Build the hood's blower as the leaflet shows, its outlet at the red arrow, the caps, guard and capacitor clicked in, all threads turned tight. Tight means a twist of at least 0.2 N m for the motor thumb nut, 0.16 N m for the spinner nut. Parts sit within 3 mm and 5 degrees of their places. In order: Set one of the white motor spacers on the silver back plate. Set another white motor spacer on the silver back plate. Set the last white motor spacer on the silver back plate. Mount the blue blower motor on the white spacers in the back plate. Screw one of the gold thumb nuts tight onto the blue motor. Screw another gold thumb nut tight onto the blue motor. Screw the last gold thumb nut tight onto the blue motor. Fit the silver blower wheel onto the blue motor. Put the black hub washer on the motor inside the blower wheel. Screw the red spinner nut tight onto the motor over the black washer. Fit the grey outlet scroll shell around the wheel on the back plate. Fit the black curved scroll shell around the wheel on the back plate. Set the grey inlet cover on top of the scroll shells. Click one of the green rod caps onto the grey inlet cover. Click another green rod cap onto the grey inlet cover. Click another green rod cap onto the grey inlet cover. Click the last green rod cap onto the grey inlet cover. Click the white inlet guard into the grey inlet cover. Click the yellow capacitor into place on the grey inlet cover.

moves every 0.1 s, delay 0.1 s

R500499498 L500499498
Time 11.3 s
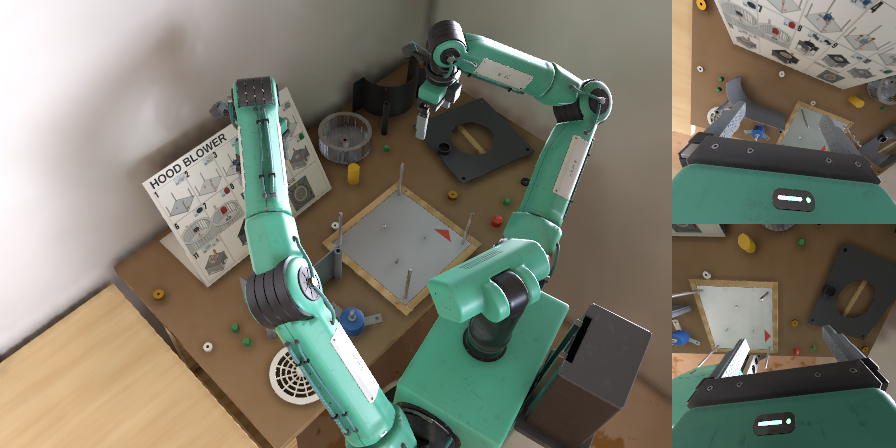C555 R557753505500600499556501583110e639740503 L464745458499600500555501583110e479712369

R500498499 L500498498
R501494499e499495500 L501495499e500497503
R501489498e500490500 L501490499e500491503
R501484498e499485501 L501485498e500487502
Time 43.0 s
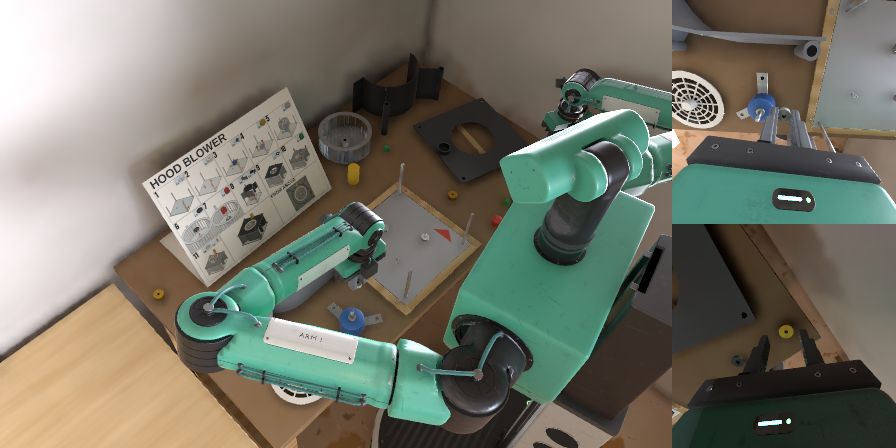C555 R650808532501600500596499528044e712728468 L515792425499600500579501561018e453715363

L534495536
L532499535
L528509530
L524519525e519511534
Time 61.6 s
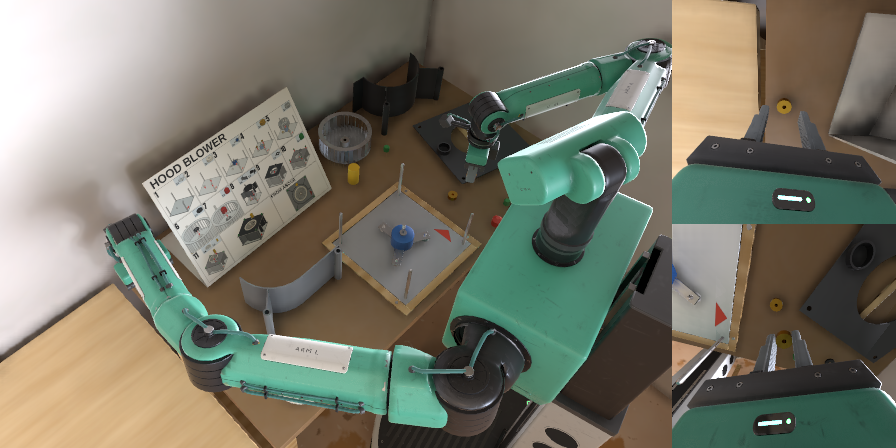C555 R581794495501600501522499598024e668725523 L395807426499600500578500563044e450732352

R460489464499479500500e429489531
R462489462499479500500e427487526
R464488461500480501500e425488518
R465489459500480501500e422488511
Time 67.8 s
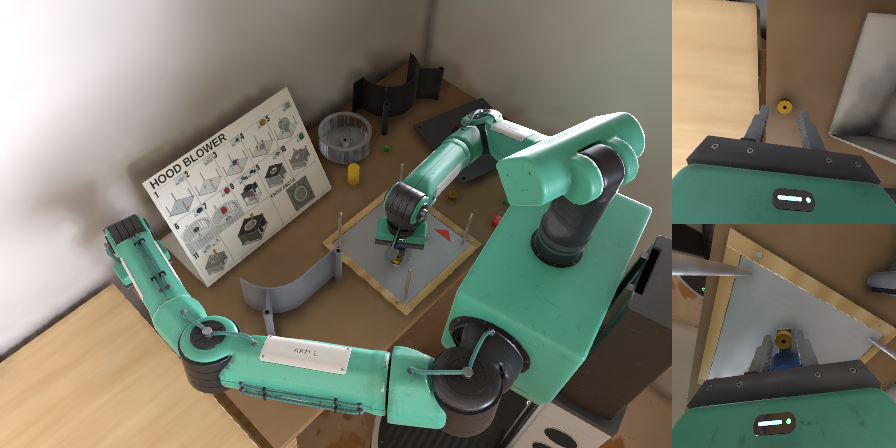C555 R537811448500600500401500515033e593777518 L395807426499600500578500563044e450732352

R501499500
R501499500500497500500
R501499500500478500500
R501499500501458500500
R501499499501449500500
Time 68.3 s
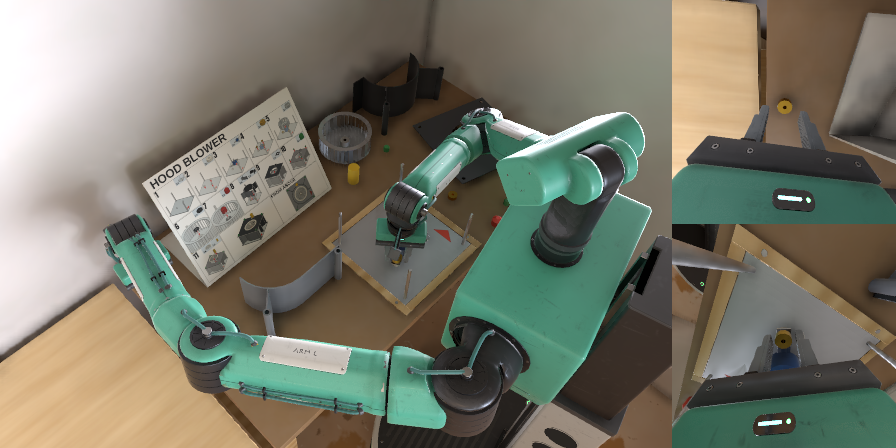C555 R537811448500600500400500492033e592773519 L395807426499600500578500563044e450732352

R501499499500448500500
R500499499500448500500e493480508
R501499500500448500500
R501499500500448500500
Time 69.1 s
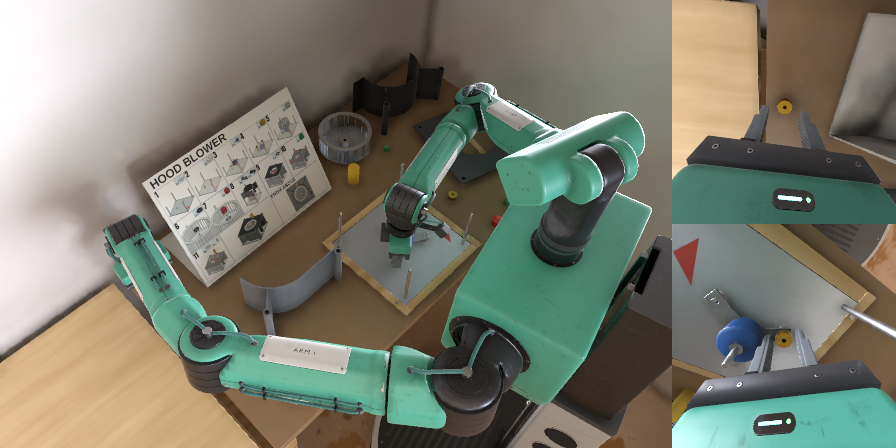C555 R537811448500600501500501400033e588761524 L395807426499600500578500563044e450732352

R500499499500448500500
R500499500500448500500
R501499500500448500500
R501499500500448500500
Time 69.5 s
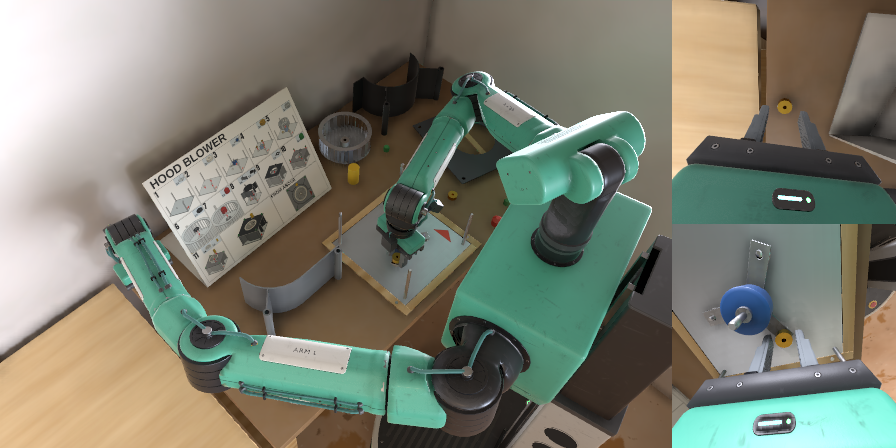C555 R536811448500600501571501430033e585754526 L395807426499600500578500563044e450732352

R501499499500447500500e494484503
R501499499500448500500
R501499500500448500500
R501500500500448500500
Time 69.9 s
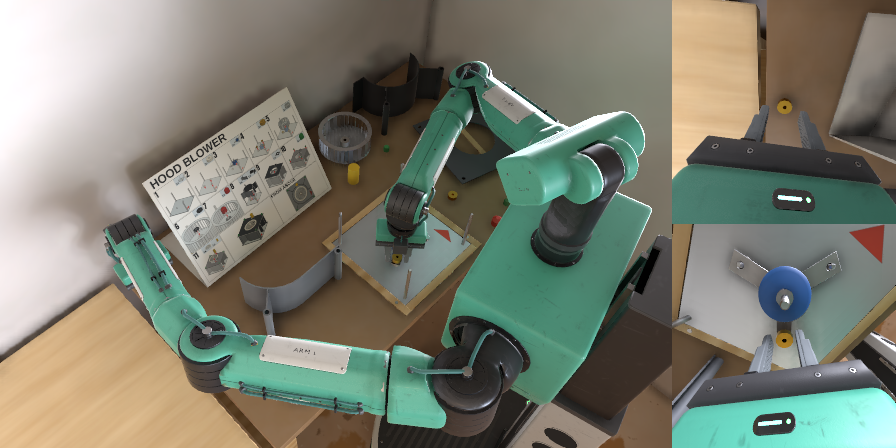C555 R536811448500600501600500502033e582747527 L395807426499600500578500563044e450732352

R501500499500448500500e494485501
R501499499500448500500
R501498499500448500500
R501499500500448500500
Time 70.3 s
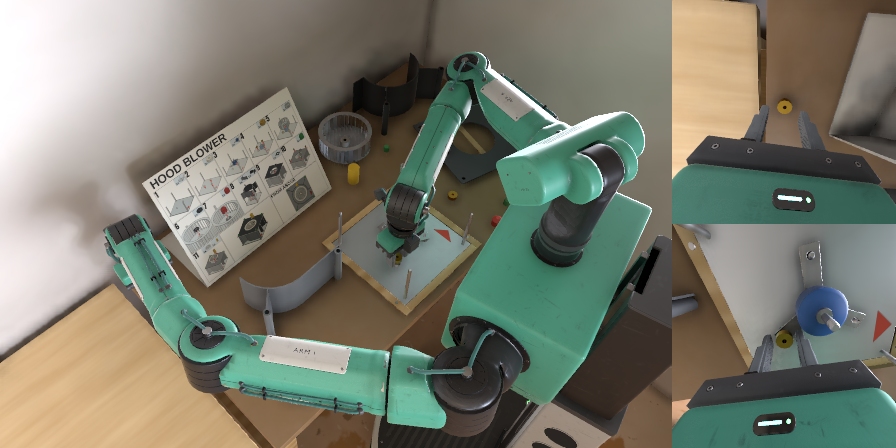C555 R537811448500600501561500579033e580739527 L395807426499600500578500563044e450732352

R501500500500447500500
R501499500501448500500e492484498
R501499499501448500500
R501499499500448500500
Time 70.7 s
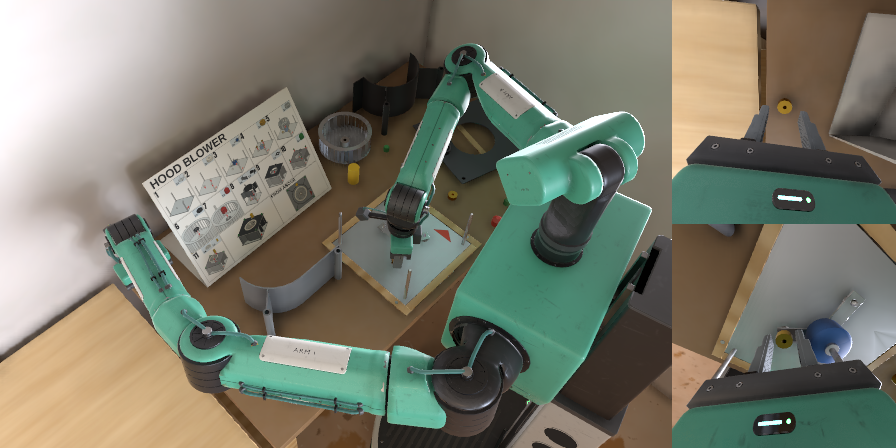C555 R537811448500600501496499600033e578735527 L395807426499600500578500563044e450732352

R501499500500452500467
R501499500500470500500
R501499500500489500500
hold
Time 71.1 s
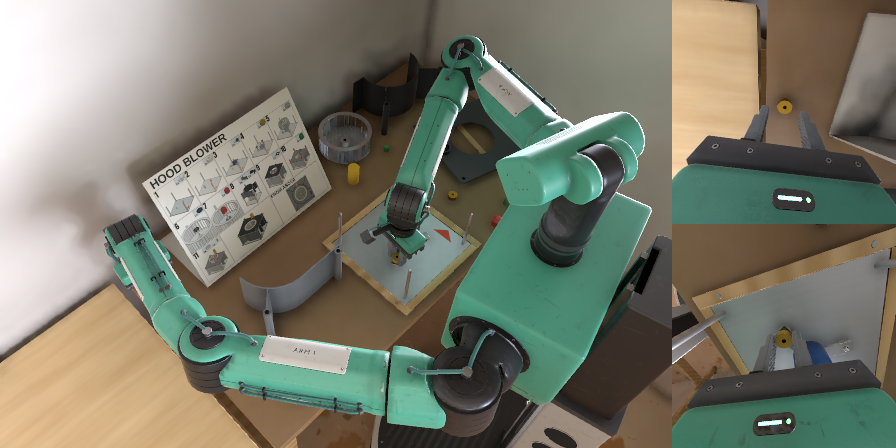C555 R537811448500600500437499577024e576730527 L395807426499600500578500563044e450732352

R501500499500504500500
R501500499500522500500
R501499499500541500500e503508501
R501499499500550500500
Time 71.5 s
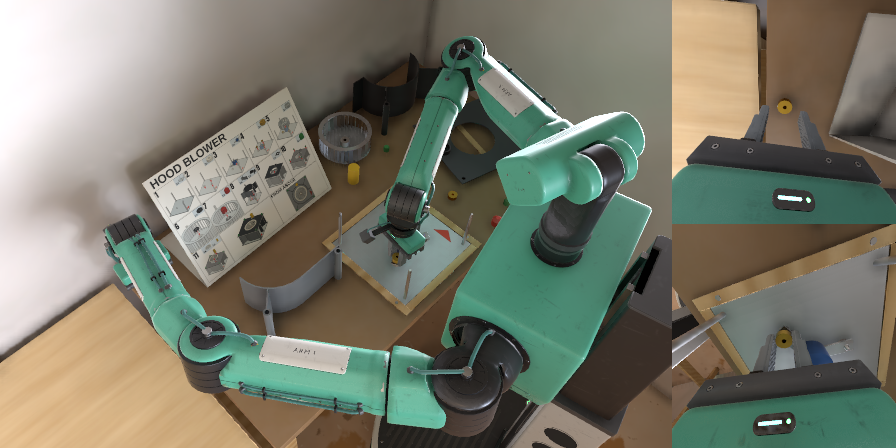C555 R537811448500600501446499584024e576731527 L395807426499600500578500563044e450732352

R500499499500552500500
R500499499500552500500
R500499499500552500500
R500499499500552500500e505512501
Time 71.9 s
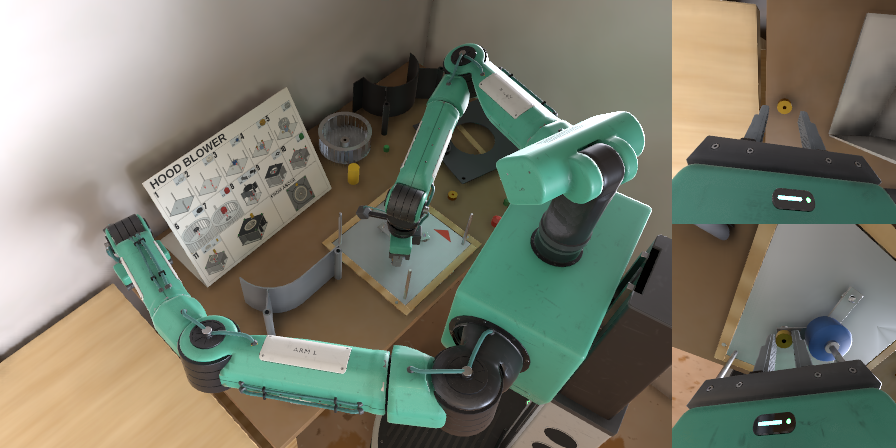C555 R537811448500600501530499595024e579738527 L395807426499600500578500563044e450732352

R500499499500551500500
R500499499500551500500
R500499499499551500500
R500499499499552501500
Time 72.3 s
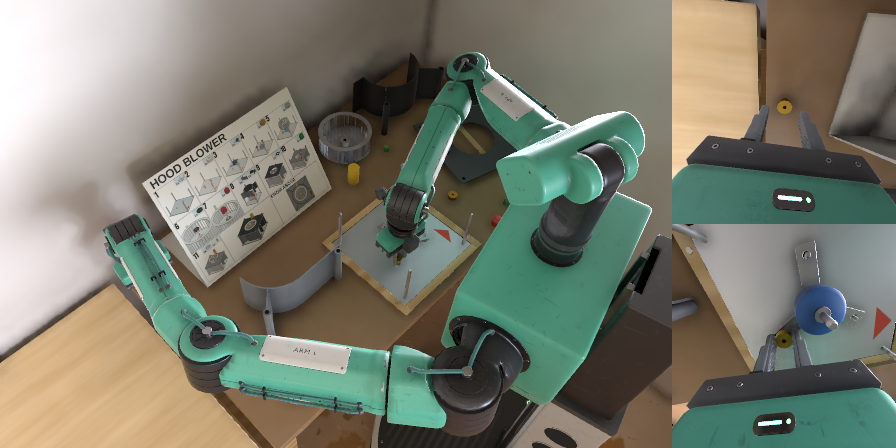C555 R537811448500600501589499546024e582744527 L395807426499600500578500563044e450732352

R500499499500552501500e505512499
R500499499500552500500
R500499499500552500500
R500499499500551501500
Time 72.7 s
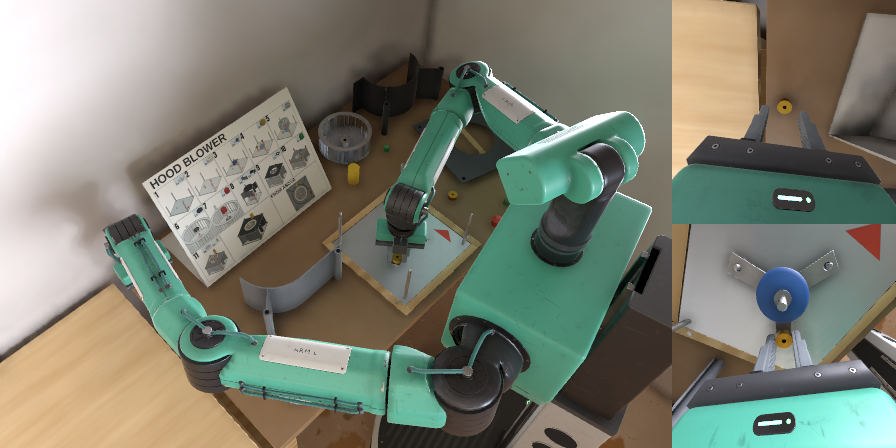C555 R537811448501600501595500470024e584750526 L395807426499600500578500563044e450732352

R500499499500551501500
R500499499500552500500
R500499499500552501500e505512498
R500499499500552501500
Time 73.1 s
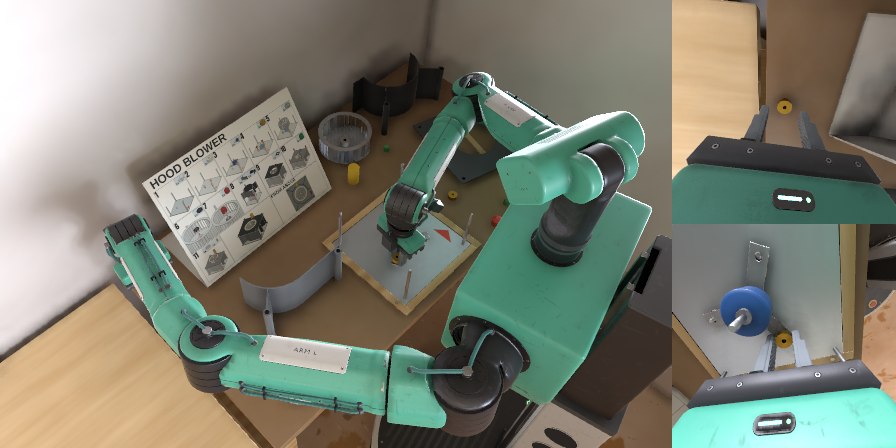C555 R537811448501600501546500411024e586757525 L395807426499600500578500563044e450732352

R500499499500552500500
R500498499500551500500
R500498499500551501500
R500498500500552501500
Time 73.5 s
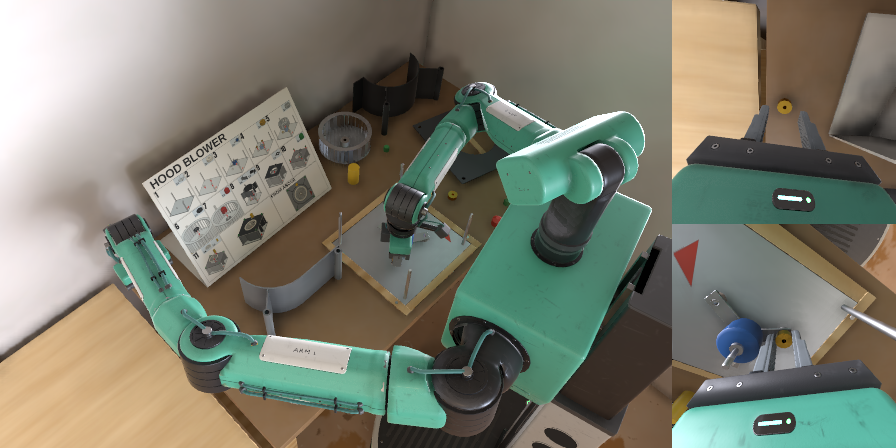C555 R537811448501600501470501405024e589764523 L395807426499600500578500563044e450732352

R500498500500552500500e505514495
R500498500500552500500
R500498500500552501500
R500498499500551501500
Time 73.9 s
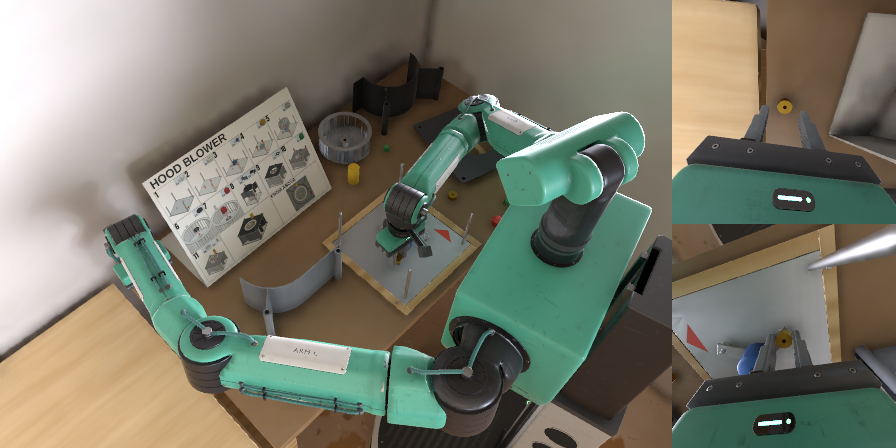C555 R537811448501600501416501446024e591769521 L395807426499600500578500563044e450732352

R500498499500548500500
R500498499500530500500e502507496
hold
hold
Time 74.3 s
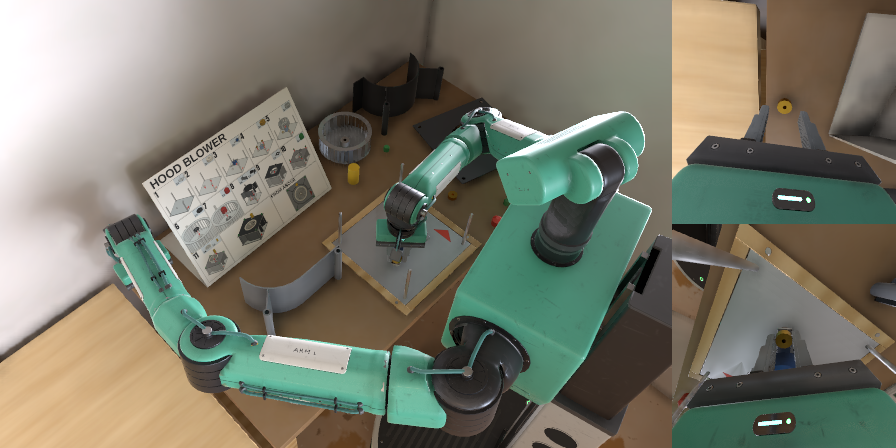C555 R537811448500600501400500507024e593775518 L395807426499600500578500563044e450732352

R500498499500500500500
hold
R500498499500500500510
R500498499500499500509
hold
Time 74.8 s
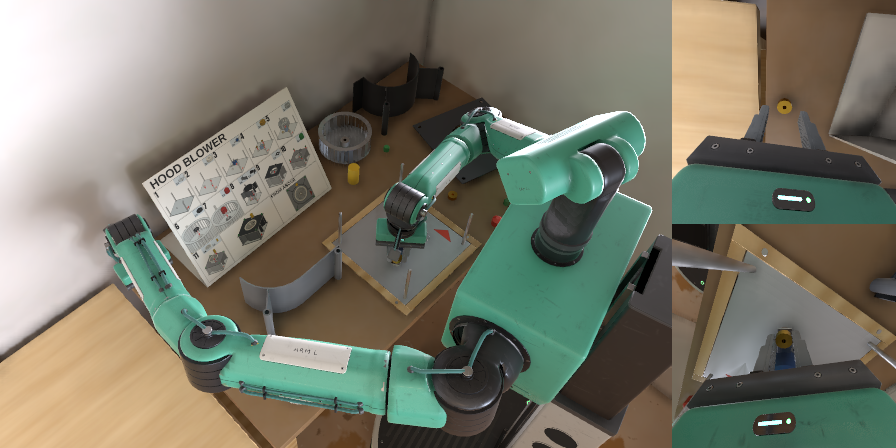C555 R537811448500600501400500509025e593775518 L395807426499600500578500563044e450732352

hold
R501500500500496500500
R501500500500478500500
R501499500500458500500
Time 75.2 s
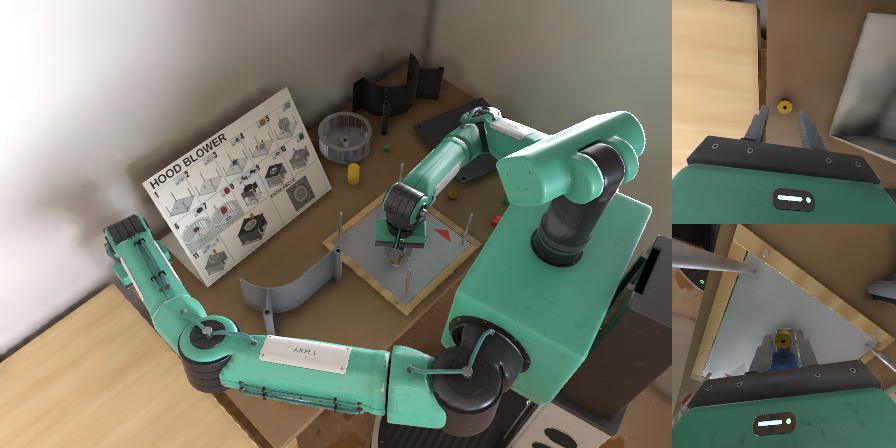C555 R536811448500600501400500501033e592774519 L395807426499600500578500563044e450732352

R501499499500449500500
R501499499500447500500
R501499500500447500500
R501499500500447500500e494481508
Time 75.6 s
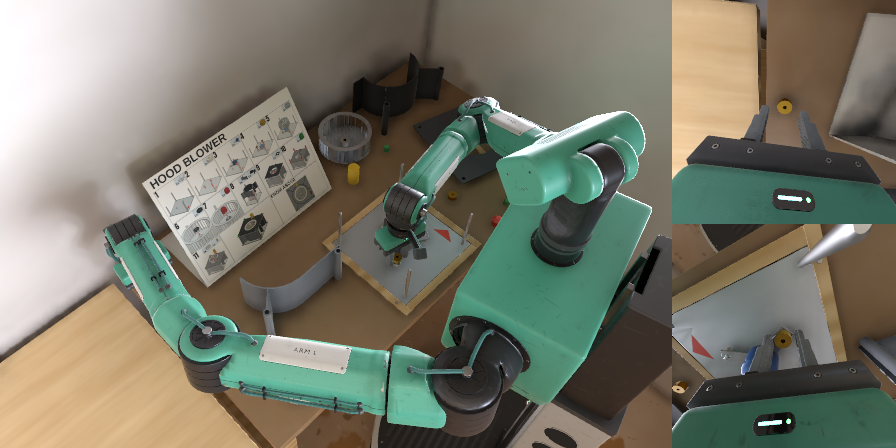C555 R536811448501600501427501431033e590767522 L395807426499600500578500563044e450732352

R501500499500447500500
R501499499500447500500
R501499500500447500500
R501499500500448500500
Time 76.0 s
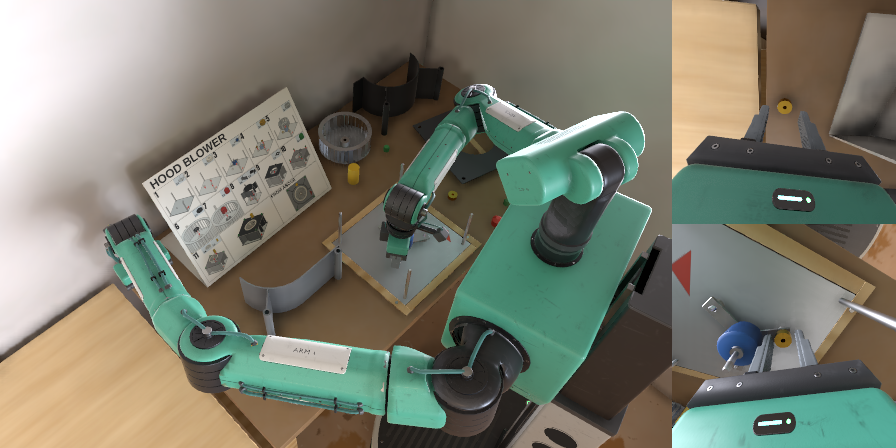C555 R536811448500600501499501400033e587759524 L395807426499600500578500563044e450732352

R501499499499448500500e495482505
R501499499500447500500
R501499500500447500500
R501500500500447500500
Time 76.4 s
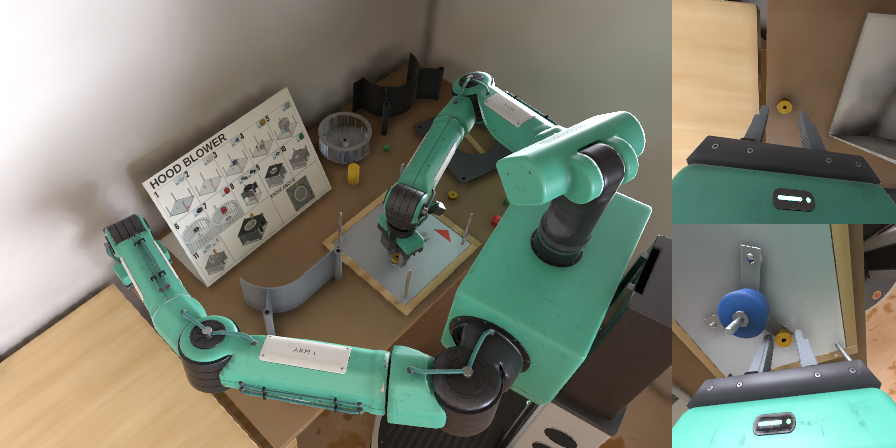C555 R536811448500600501564501423033e585754526 L395807426499600500578500563044e450732352

R501500500500447500500
R501499499500447500500
R501499500500447500500e494483502
R501499500500448500500
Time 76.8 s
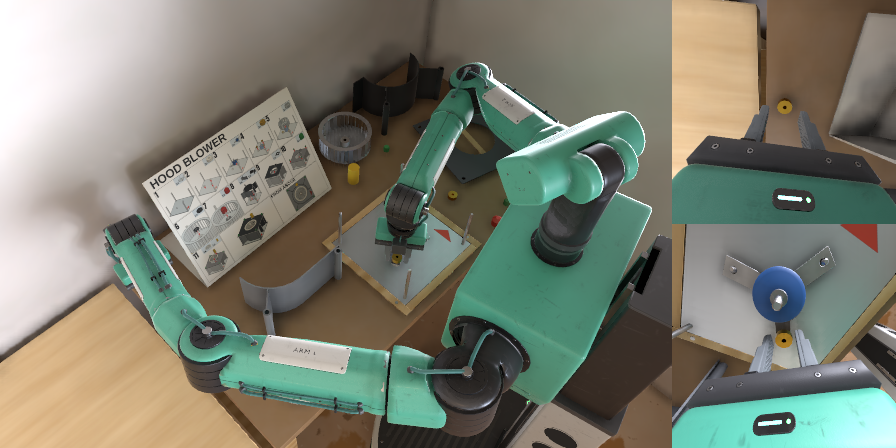C555 R537811448500600501600500503033e582746527 L395807426499600500578500563044e450732352

R501499499500448500500
R501499499500447500500
R501499499500447500500
R501499500500447500500e494483500
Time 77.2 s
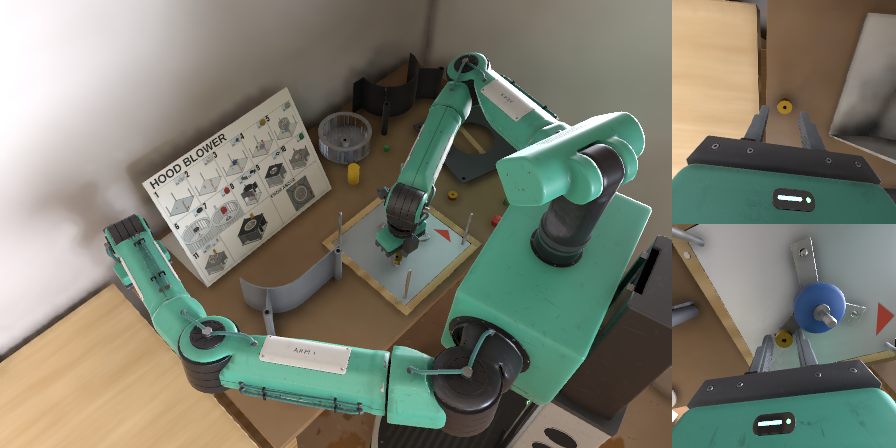C555 R537811448500600501567500574033e580740527 L395807426499600500578500563044e450732352

R500500500500447500500
R500500500501447500500
R501499499501447500500
R501499499500451500467
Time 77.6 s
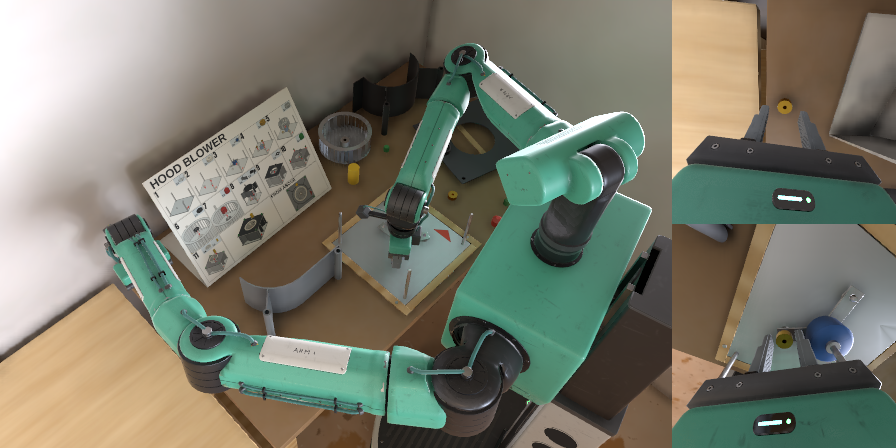C555 R536812448500600501503499600033e578735527 L395807426499600500578500563044e450732352

R501499500500470500500
R501499499500489500500
hold
R501499499500504500500
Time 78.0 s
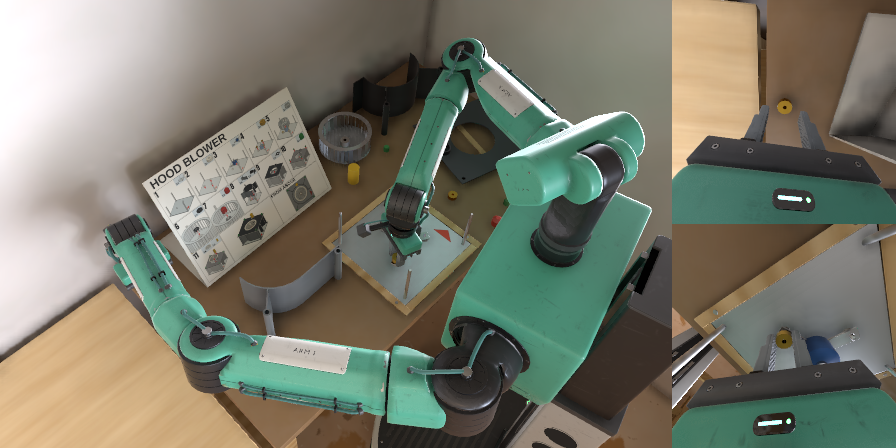C555 R536811448500600501457499590024e576732527 L395807426499600500578500563044e450732352

R501499499500522500500
R501499499500541500500e504508502
R501499499500550500500
R501499499500552500500
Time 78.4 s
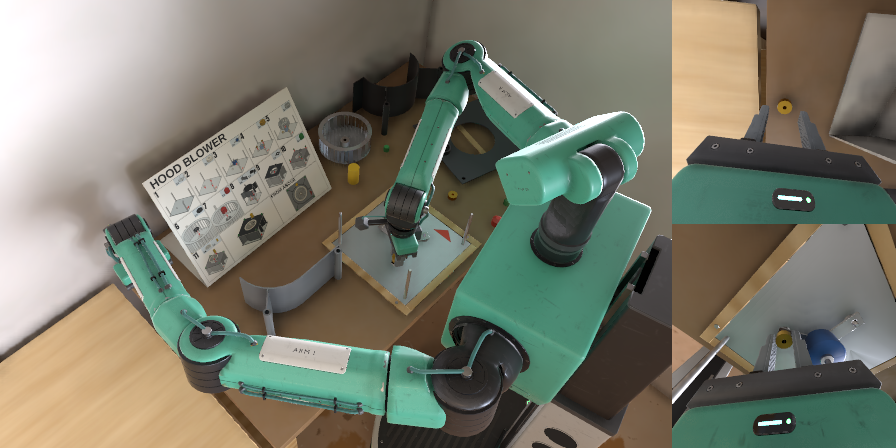C555 R536811448500600501497499600024e578735527 L395807426499600500578500563044e450732352

R501499499500553500500
R501499499500553500500
R501499499499553500500e507514500
R501499499499552500500
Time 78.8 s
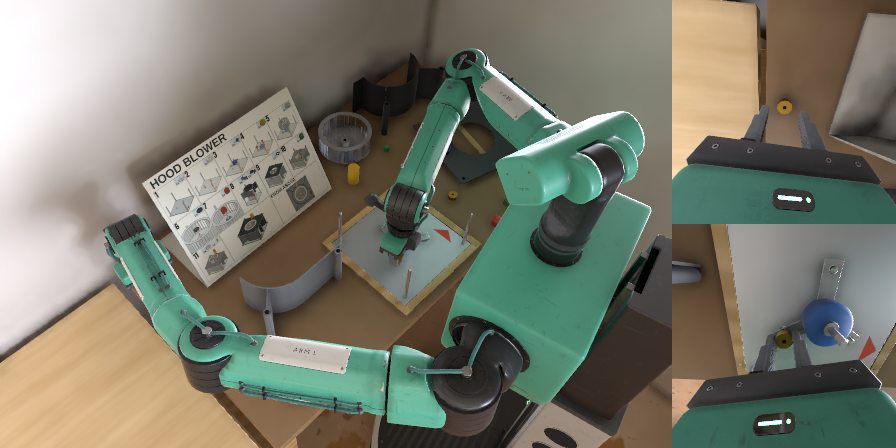C555 R537811448500600501561499579024e580740527 L395807426499600500578500563044e450732352

R501499499500552500500
R501499498500552501500
R500499498500552501500e505513499
R500499498499552500500
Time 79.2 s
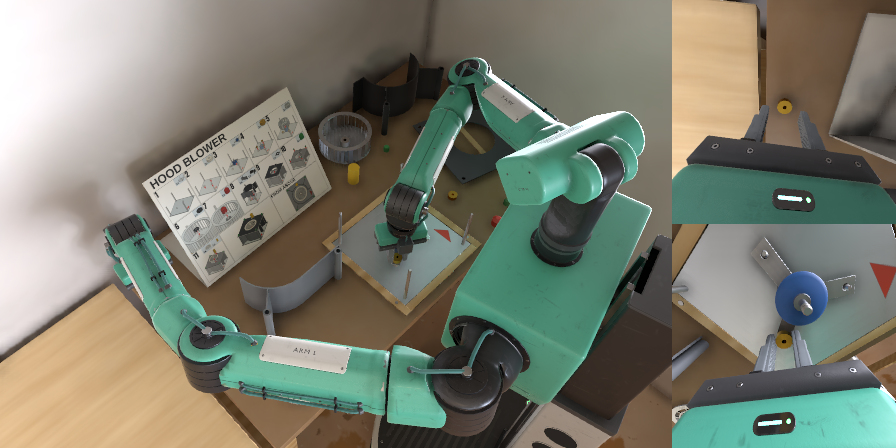C555 R537812448500600501599500512024e582747527 L395807426499600500578500563044e450732352

R500499498499552501500
R500499499500552501500
R500499499500552501500
R500499499500553501500e505513498
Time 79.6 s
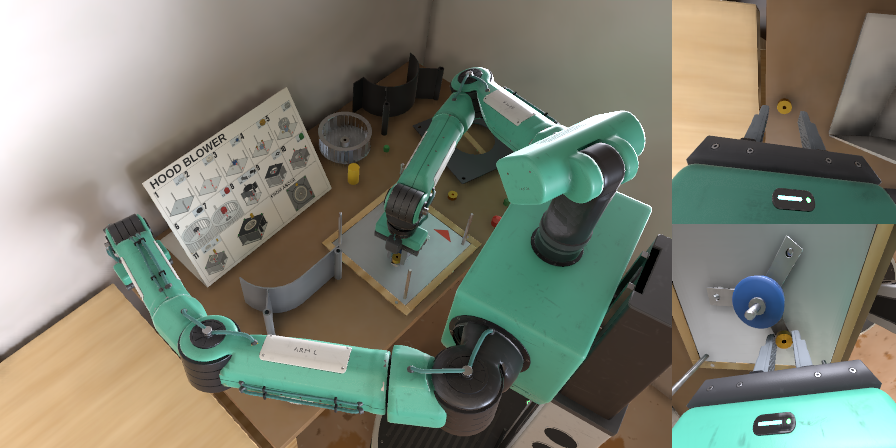C555 R537812448500600501579500439024e585753526 L395807426499600500578500563044e450732352

R500499499500552501500
R499499499500552501500
R499499499500552501500
R499498499500552501500
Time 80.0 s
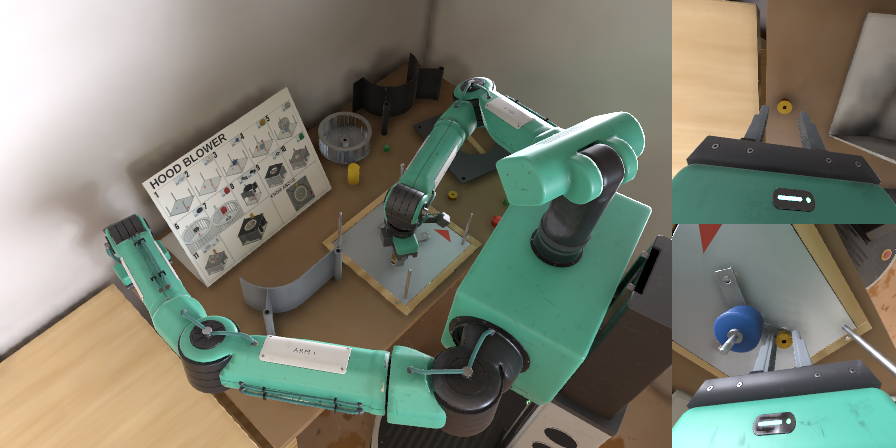C555 R537812448501600501513501401024e587759525 L395807426499600500578500563044e450732352

R499498499500552501500e506513497
R499498499500552501500
R499498500500552501500
R499498500500552501500
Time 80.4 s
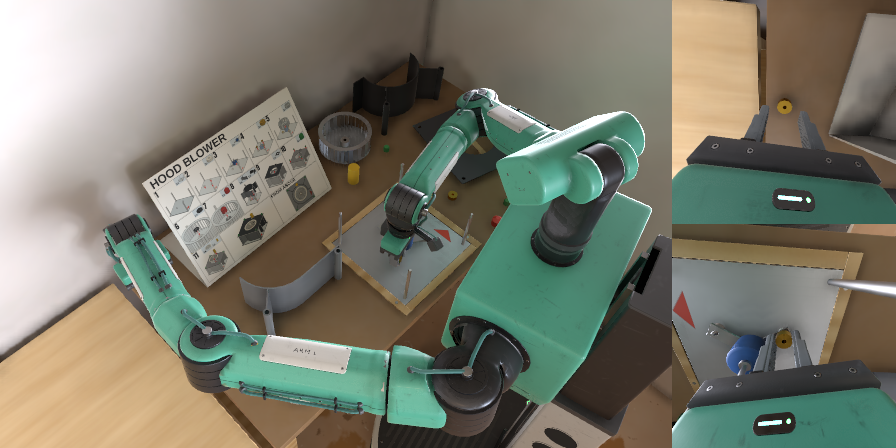C555 R537812448501600501439501421024e589766522 L395807426499600500578500563044e450732352

R499498500500552501500
R500498500500552500500e505515493
R500498500500552500500
R500498500500549501500
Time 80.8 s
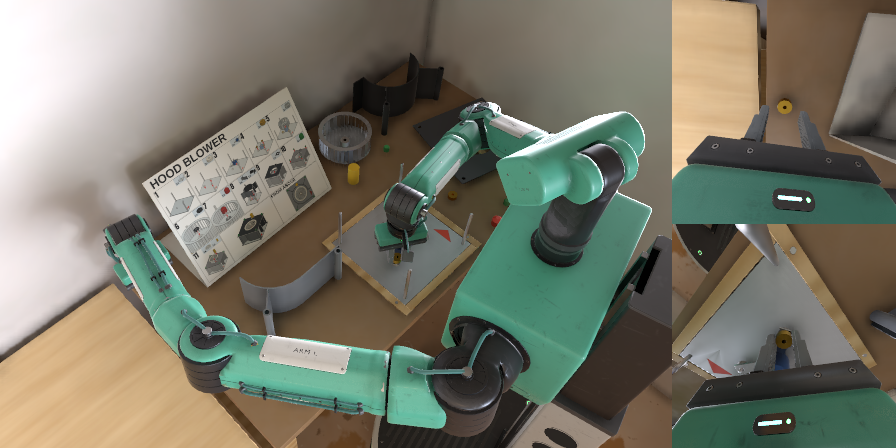C555 R537812448500600501401501487024e592773519 L395807426499600500578500563044e450732352

R500498500500531501500
hold
hold
hold
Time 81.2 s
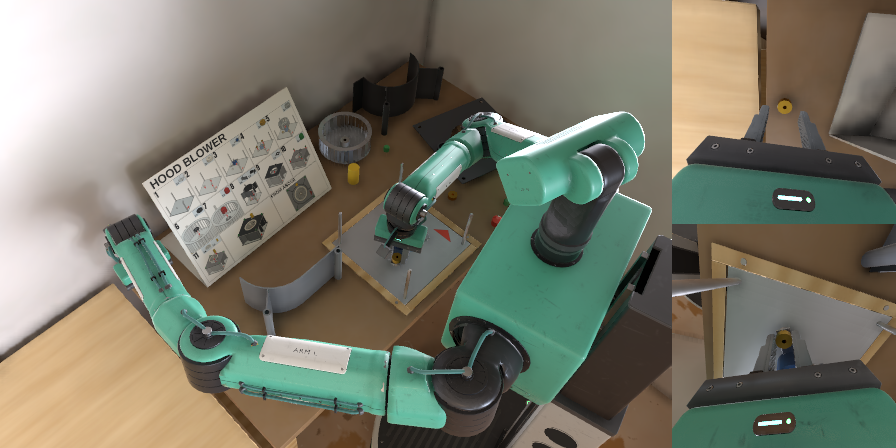C555 R537812448500600501406500534024e594778516 L395807426499600500578500563044e450732352

R500498500500500500510
hold
hold
hold
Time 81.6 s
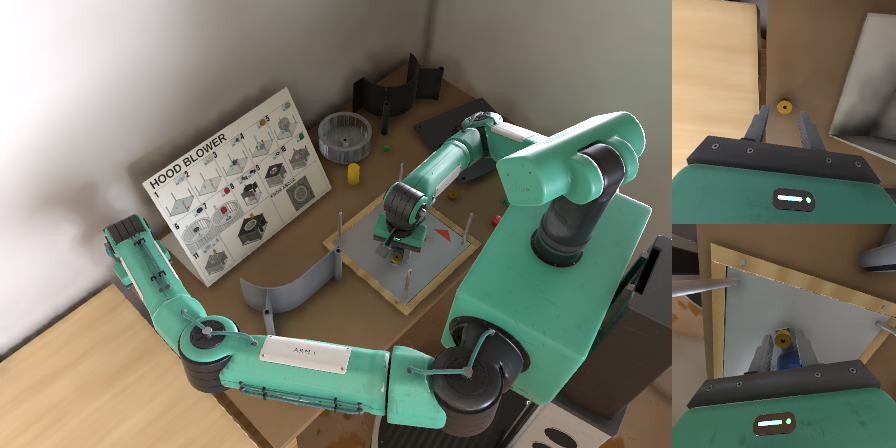C555 R536811448500600501406500534034e594778517 L395807426499600500578500563044e450732352

R502500499500487500500
R502500499500466500500
R501499499500451501500
R500499500500446501500e493479510
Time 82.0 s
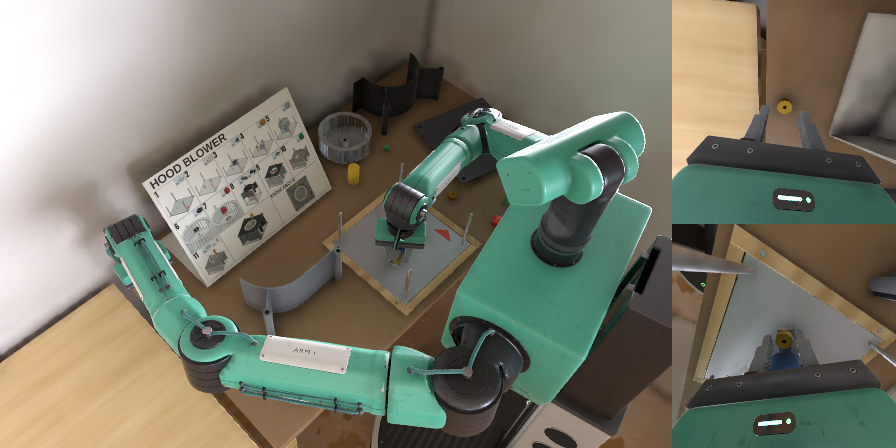C555 R537812448500600501400500501034e593776518 L395807426499600500578500563044e450732352

R501499500500446500500
R501499500500446500500
R501499499500446500500
R501499499500446500500
